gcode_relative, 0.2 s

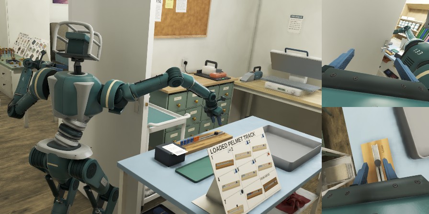R 478 -688 116, 44 -24 -87, -48 -88 0, 40. L 273 268 337, 36 -93 -7, -93 -36 3, 110. Base. Camera -1401 -961 796, 90 31 -31, 35 -93 8

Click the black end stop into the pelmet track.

T1 G91 G1 X-15.9 Y17.2 Z29.2
